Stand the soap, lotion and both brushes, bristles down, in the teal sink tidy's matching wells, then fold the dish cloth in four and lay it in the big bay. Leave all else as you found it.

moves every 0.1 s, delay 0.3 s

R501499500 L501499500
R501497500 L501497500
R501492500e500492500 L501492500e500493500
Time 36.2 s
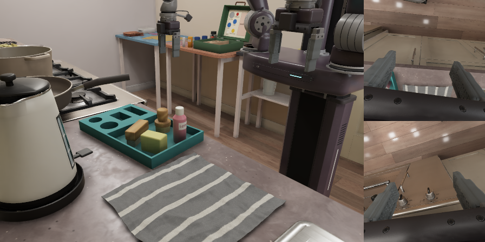C523 R487557547501600500557499418094e540455548 L568540424500600500557500418094e616449460

R501484500e500484500 L502485500e500484500
R501478500e500479500 L502479500e500479500
R502474500e503478500 L502474501e502478501
R502474500e503478500 L501474500e502479501
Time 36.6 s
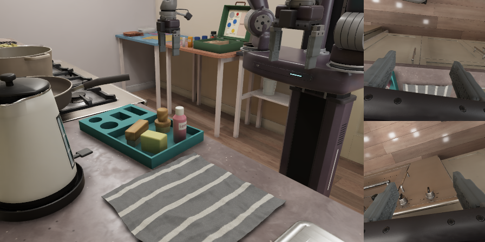C523 R487554547501600500557499418094e540452548 L568537424500600500557499418094e616445460

R501477500e501479500 L501478500e500480500
R501480500e499480500 L501480500e500480500
R501480500e500480500 L501480500e500480500
R501480501e500480500 L501480500e500480500
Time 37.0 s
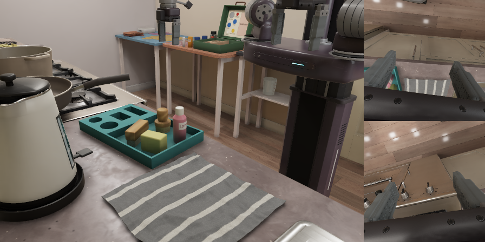C523 R488543547501600500557499418094e541442548 L568526424500600500557499418094e617436460

R501479501e500480500 L501479500e500480500
R501479500e500480500 L501479500e500480500
R501479500e500480500 L502480500e500480500
R502480500e500480500 L502481500e500480500
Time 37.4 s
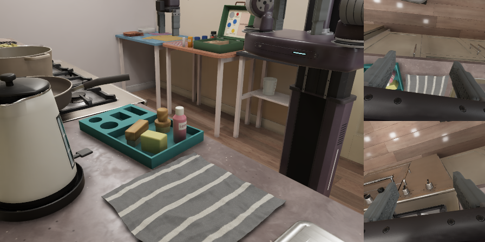C523 R487535547501600500557499418094e541433548 L568517424500600500557499418094e617427460

R502484500e498481500 L501485500e498480499
R501491500e497487500 L501491500e497486498
hold
R501499500
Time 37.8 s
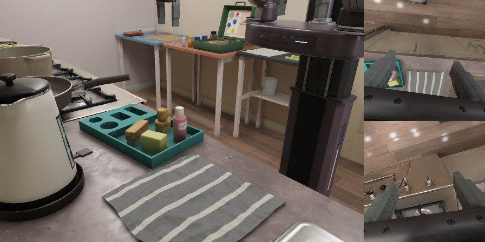C523 R488527547501600500557499418094e540425548 L568510424500600500557500418094e617419460

hold
hold
hold
B502502500
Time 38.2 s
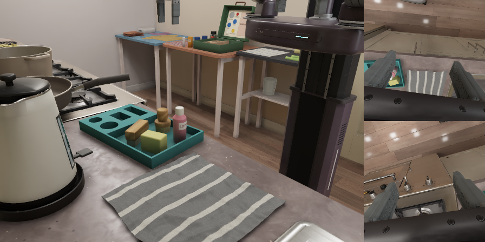C523 R487526547501600500557499418094e540424548 L568509424501600500557499418094e616417460

B508506502
B517513504
B527519505
B535526506
B541531508
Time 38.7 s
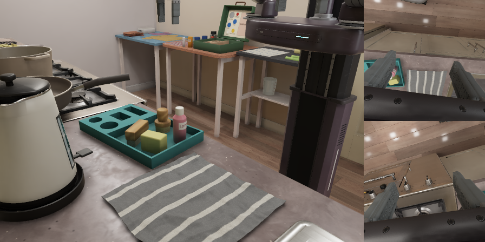C523 R487526545501600499557499418094e538424543 L568508423500600499557499418094e615417455

B546535509
B550537510
L501499501 B552539510
B553540510
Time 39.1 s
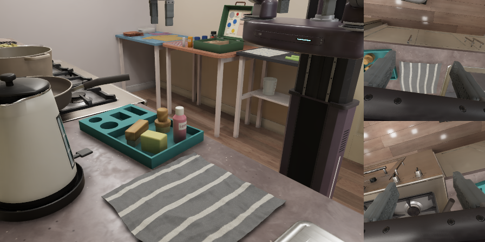C523 R480526523501600500559499419094e531424521 L563509402500600500559499419094e610417435

B552540510
B549537510
B545534509
B540530508
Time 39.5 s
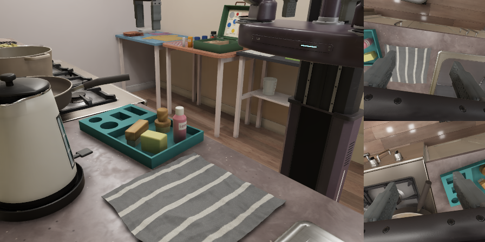C523 R470526492501600500561499421094e522424491 L558509374501600500561499421094e603417408

B533524506
B524518505
B516512503
hold
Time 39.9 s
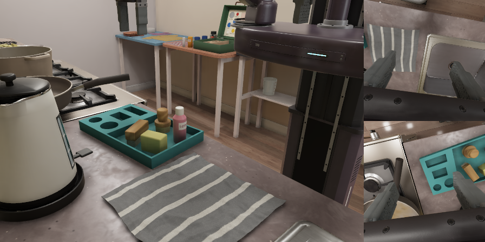C523 R464526465501600500563499422094e516424468 L554509349500600500563500422094e599417387

hold
hold
hold
hold
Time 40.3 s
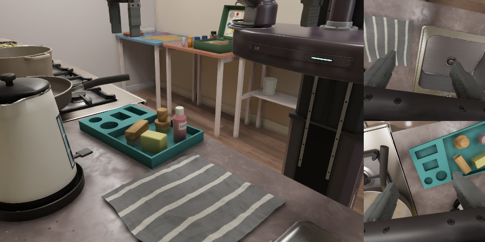C523 R462526457501600500564499423094e515423463 L553509342500600500564500423094e598417382

hold
hold
hold
hold
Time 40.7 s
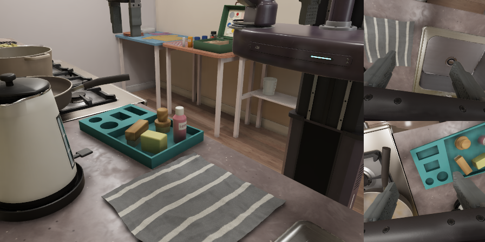C523 R462526458501600500564499423094e514424463 L553509343501600500564499423094e598417382

R504504496500502500464
R506510488500505500500
R510517479500509500500
R512522472500513500500
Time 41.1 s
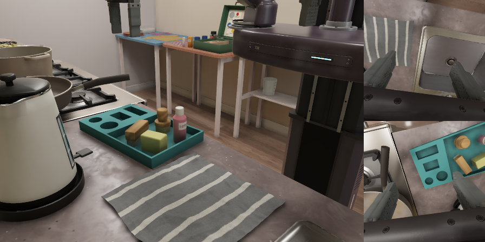C523 R462526458501600500563499423094e514424462 L553509343500600500564499423094e598417382

R514525470499516500500
R514524471499518501500
R513523473499519501500
R512522474499519500500
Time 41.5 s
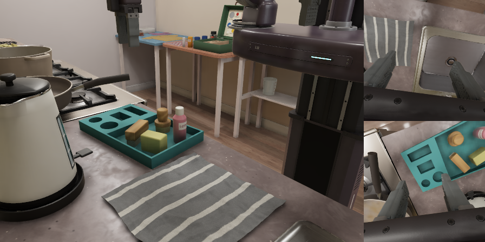C523 R466535448501600500550500414058e511427457 L553509343501600500564499423094e598417382

R512521476499519500500
R511520476499520500500
R512520476499520500500
R511520475499519500500
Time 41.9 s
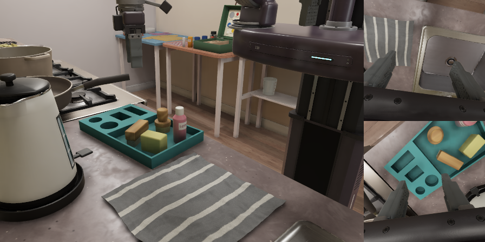C523 R471545437501600500524500403058e507431449 L553509343501600500564499423094e598417382

R512521475499519500500
R512522475499519500500
R512523473499519501500
R513524472499518501500
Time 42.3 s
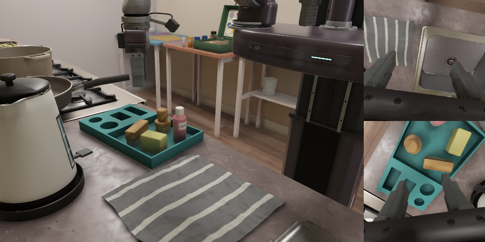C523 R476554426501600500495500400058e504437441 L553509342501600500564499423094e598417382

R514524471499517500500
R513523472499515500500
R510518478499510500500
R507512486499506500500
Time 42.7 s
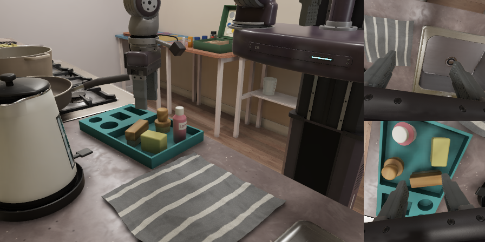C523 R481565414500600500468500405058e503445430 L553509342501600500564499423094e598417382

R504505494
hold
R500499500
hold
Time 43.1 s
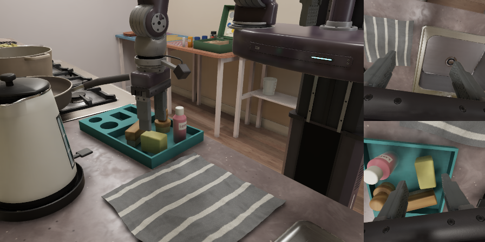C523 R485572406501600500455500411058e503450423 L553509342500600500564500423094e598417382

R500500500
R500505501
R500510501
R499515501
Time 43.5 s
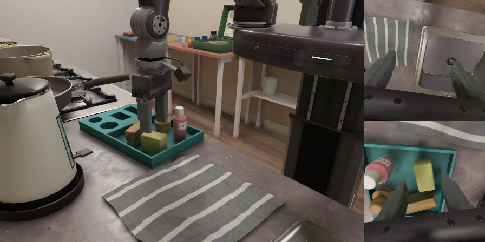C523 R485572406500600500455500411058e503450423 L553509342500600500564500423094e598417382

R500518501
R500515501
R501511501500500500500
hold
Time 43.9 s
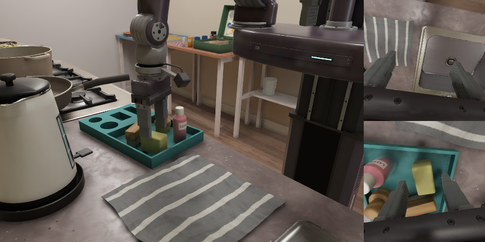C523 R484578406501600500455500411058e501455421 L553509342500600500564500423094e598417382

hold
R501499500
R501499500500500500471
hold
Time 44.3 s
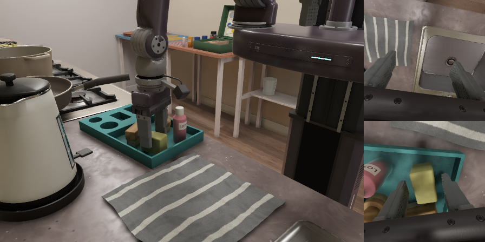C523 R484582406501600500455500411058e500458421 L553509342500600500564500423094e598417382

R500499501
hold
hold
R501500501500500500492
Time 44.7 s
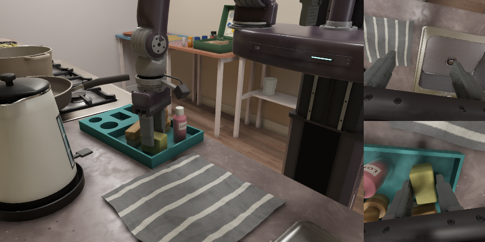C523 R485582406501600500455500411034e500458421 L553509342500600500564500423094e598417382

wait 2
R501491501
R501482501
R500475500500501500500
R500472501
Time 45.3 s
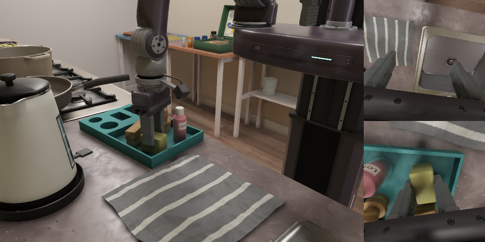C523 R485581406501600500455500411034e500457421 L553509342501600500564500423094e598417382

R497474506500502500500
R492479514500503500500
R483486526500504500500
R475493537501506500500
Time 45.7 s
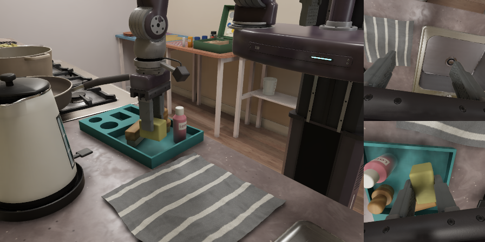C523 R484570407501600500453500412034e503448425 L553509342500600500564500423094e598417382

R471498544501508500500
R470500547501509500500
R470503546501509501500
R471507544501508501500
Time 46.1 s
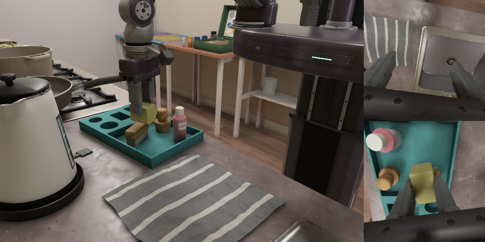C523 R474566421501600500446500416034e498445436 L553509342500600500564500423094e598417382

R474511540501507501500
R478514534501505501500
R484512525501503501500
R490508516500502501500
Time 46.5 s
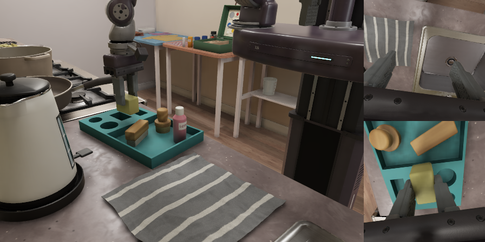C523 R461569439501600500436500423034e490449448 L553509343500600500564500423094e598417382

R496503508
R500500503
hold
hold
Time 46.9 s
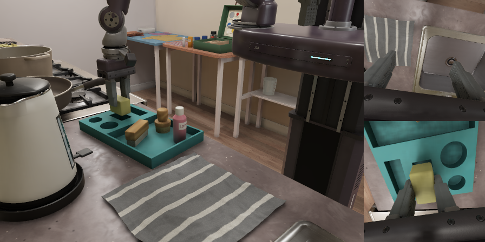C523 R456573447501600499434500425034e486453453 L553509343501600500564499423094e598417382

hold
hold
hold
R502498500
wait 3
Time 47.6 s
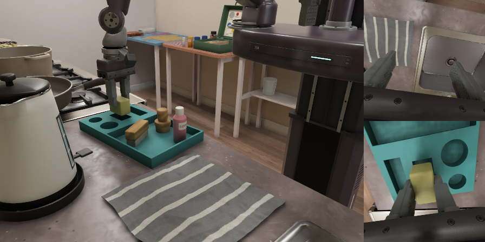C523 R456573447500600500434500425034e486453453 L553509343501600500564499423094e598417382

R501503499
R501507499500500499500
R501508499
R500507500
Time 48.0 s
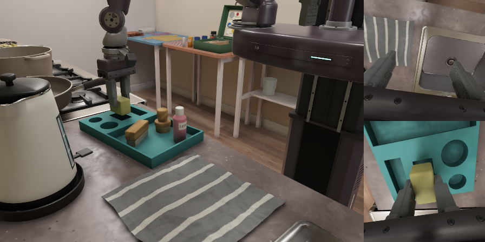C523 R456574446500600500434500425034e486454453 L553509343501600500564499423094e598417382

R501509500
R501510500
R501510500
R501508500
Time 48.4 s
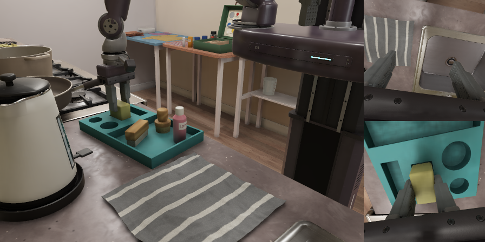C523 R456578446502600500434501425034e484457453 L553509343501600500564499423094e598417382

R501504500
hold
hold
R501499500500500500512
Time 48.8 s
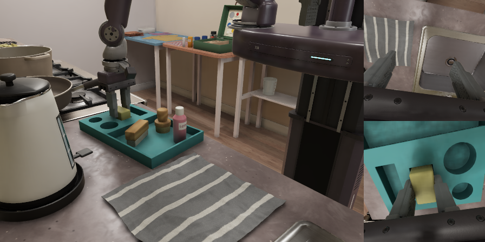C523 R456582446501600500434501425034e482460452 L553509343501600500564499423094e598417382

hold
hold
hold
hold
hold
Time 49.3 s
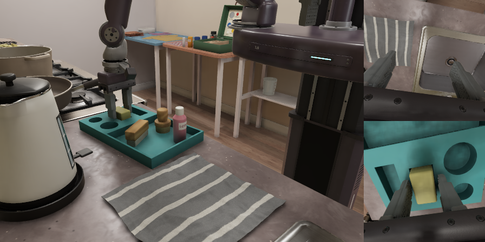C523 R456582446501600500434501425046e482460452 L553509343501600500564499423094e598417382

R502492501
R502485500
R505481499
R508479497500501500500
R512479496500502500500
R517480494500503500509
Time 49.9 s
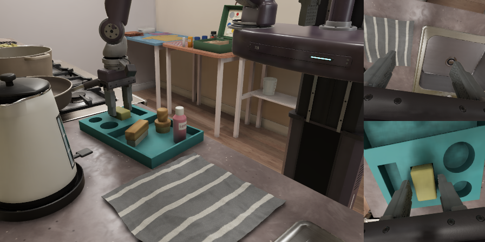C523 R456578446501600500434501425046e484456452 L553509343501600500564499423094e598417382

R523481491500504500500
R527484489500504500500
R526490490500504500500
R523496491500503499500
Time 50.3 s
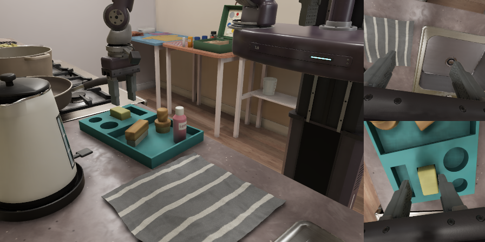C523 R462569444501600500431500428055e491447451 L553509343501600500564499423094e598417382

R525499491500503499500
R528501489500504500500
R531503488500504500500
R531503488500504499500
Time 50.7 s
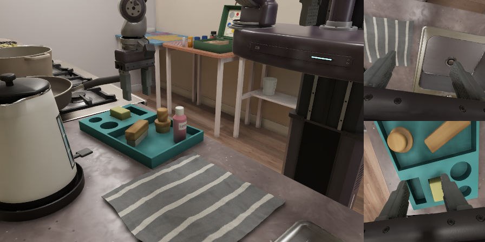C523 R472566440501600500427501431055e496443447 L553509342501600500564499423094e598417382

R525502491
R517502495499501500500e501499491 Le500501500
R509501498499501500500
hold
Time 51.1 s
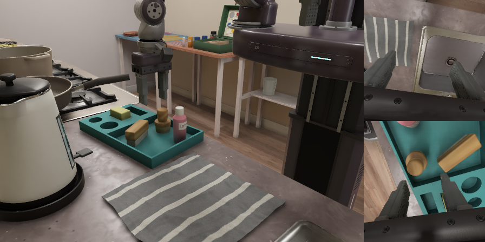C523 R485567435501600501423501436055e500442442 L553509342501600500564499423094e598417382

hold
hold
R501506501
R501513501
